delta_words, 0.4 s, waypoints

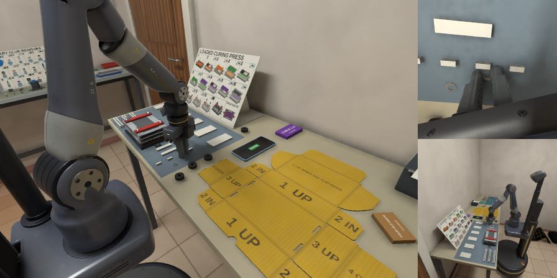R -120 433 638, 0 100 0, 52 0 85, 15. Base. Camera 445, -4 51 86, 100 7 0

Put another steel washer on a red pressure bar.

R left 4 up 29 away 7 tipaway 0 close 10 B500500500
